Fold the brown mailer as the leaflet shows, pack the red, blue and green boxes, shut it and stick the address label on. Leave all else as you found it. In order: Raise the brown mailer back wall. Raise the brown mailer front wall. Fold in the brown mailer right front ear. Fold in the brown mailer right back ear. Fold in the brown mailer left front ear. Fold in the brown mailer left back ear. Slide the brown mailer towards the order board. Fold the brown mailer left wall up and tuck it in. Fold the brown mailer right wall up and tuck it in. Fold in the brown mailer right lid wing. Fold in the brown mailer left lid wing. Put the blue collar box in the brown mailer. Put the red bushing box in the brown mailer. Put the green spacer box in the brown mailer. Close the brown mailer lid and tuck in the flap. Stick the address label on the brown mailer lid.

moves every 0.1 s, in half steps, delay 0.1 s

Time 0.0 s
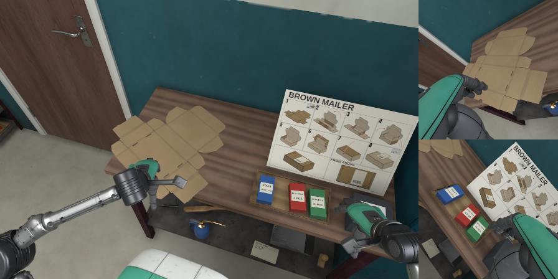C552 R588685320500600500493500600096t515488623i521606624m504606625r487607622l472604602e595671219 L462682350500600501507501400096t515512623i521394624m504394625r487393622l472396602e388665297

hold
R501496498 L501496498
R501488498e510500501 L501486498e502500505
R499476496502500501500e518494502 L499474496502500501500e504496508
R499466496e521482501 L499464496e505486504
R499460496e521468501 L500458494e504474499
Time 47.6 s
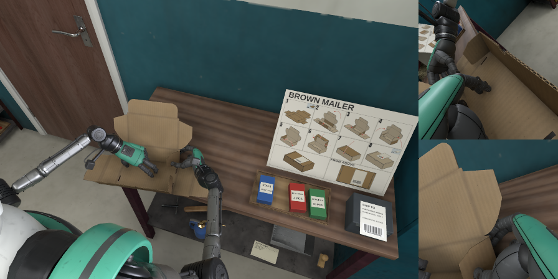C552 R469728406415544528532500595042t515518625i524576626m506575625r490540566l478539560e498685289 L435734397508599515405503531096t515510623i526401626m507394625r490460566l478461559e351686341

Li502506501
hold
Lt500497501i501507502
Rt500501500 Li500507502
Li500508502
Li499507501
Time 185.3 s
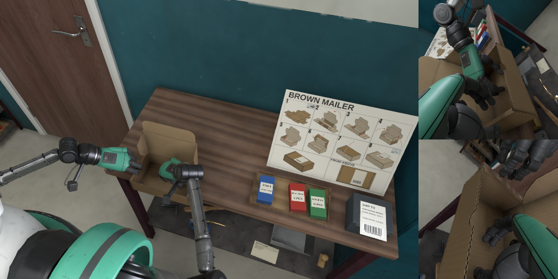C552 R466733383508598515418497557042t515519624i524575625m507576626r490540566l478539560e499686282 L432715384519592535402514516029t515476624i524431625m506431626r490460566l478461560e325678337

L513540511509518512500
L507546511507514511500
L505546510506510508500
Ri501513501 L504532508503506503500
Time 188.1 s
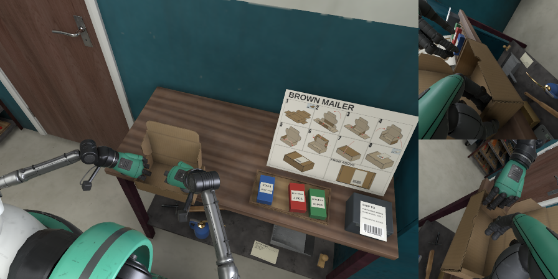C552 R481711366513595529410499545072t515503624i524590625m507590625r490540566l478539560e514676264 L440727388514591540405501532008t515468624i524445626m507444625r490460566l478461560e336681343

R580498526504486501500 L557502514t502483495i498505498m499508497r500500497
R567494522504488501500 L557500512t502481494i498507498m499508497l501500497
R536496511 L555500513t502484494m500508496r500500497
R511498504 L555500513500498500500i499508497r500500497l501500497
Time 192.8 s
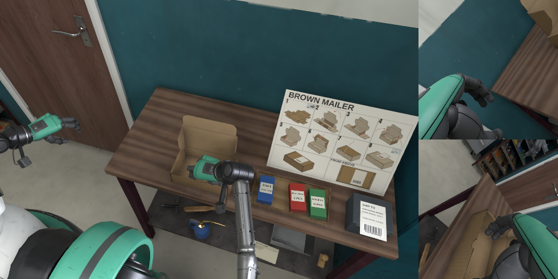C552 R497710372508594533406496534072t515503624i524590625m507590625r490540566l478539560e518673269 L379695407523588541431545443043t515483624i523425625m506424625r490460566l479461560e303668306

L500502500
hold
hold
hold
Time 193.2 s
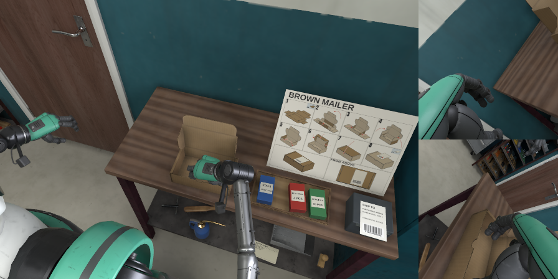C552 R498710372508594533406496534072t515503624i524590625m507590625r490540566l478539560e518673269 L378695408522588542432545441043t515483624i523425625m506424625r490460566l479461560e303668305

B500499500
B500493500
B500483500
B500473500
B501464500
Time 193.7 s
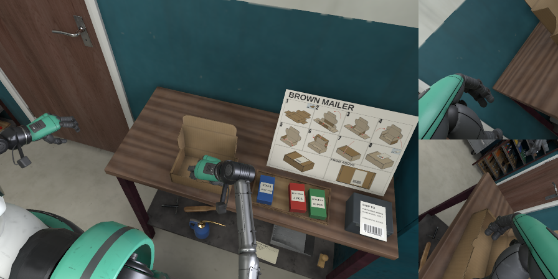C552 R499710372509594533406497534072t515503624i524590625m507590625r490540566l478539560e520673268 L380695407522588542433545441043t515483624i523425625m506424625r490460566l479461560e306668304

B501455499
B501449499
B501445500
B501442500
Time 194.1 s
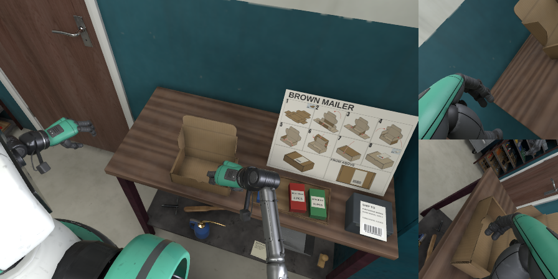C552 R516710366508594533406496534072t515503624i524590625m507590625r490540566l478539560e537673262 L397695402522588542432545441043t515483624i523425625m506424625r490460566l479461560e323668299

B501441500
B501442499
B501445499
B501449499
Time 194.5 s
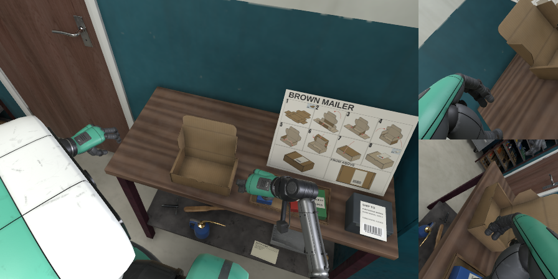C552 R539710359508594533406496534072t515503624i524590625m507590625r490540566l478539560e559673255 L420695395522588542432545442043t515483624i523425625m506424625r490460566l479461560e345668292

B501456500
B501464500
B500474500
B500484500
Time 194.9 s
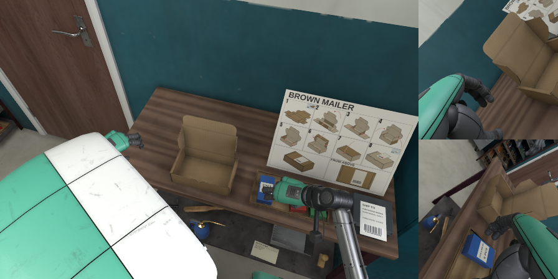C552 R558710353508594533406496535072t515503624i524590625m507590625r490540566l478539560e577673249 L438695389522588542432544442043t515483624i523425625m506424625r490460566l479461560e363668286

B500493500
hold
hold
hold
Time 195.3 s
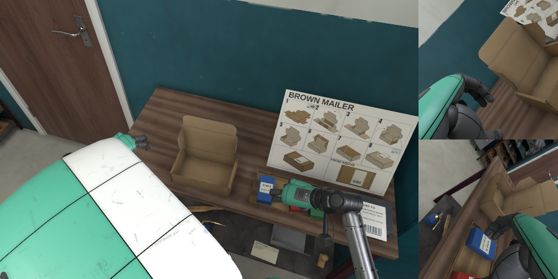C552 R561710351508594533406496535072t515503624i524590625m507590625r490540566l478539560e581673248 L442695388522588542432545442043t515483624i523425625m506424625r490460566l479461560e367668285

hold
R499502504
R479512535498496506500
R459524568493490513500
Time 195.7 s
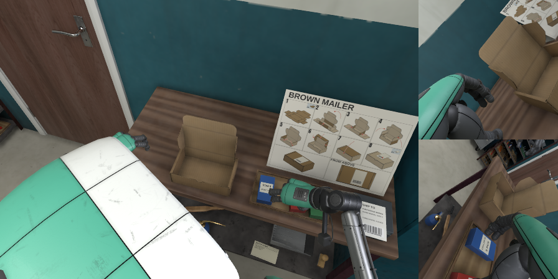C552 R561710352508594533406496535072t515503624i524590625m507590625r490540566l478539560e581673248 L442695388522588542432545442043t515483624i523425625m506424625r490460566l479461560e367668285

R447530589490486516500
R447534587491486514500
R466540571494490511500
R488544547497494508500
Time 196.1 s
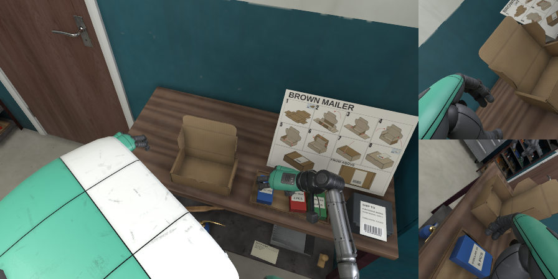C552 R551716367497596528404489527072t515503624i524590625m507590625r490540566l478539560e574677268 L442695388522588542432544442043t515483624i523425625m506424625r490460566l479461560e367668285

R500530523
hold
R502500501
hold
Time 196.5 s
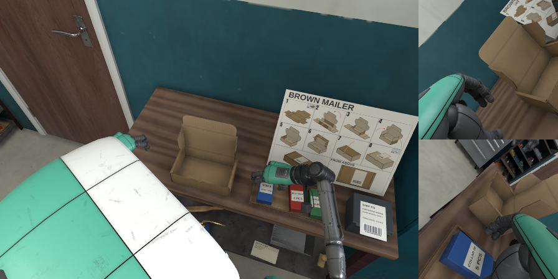C552 R549722374492596526404486525072t515503624i524590625m507590625r490540566l478539560e570677276 L442695388522588542432545442043t515483624i523425625m506424625r490460566l479461560e367668285

R502500501500500500500
R501508503500498500500
R502516505500496500500
R503522503
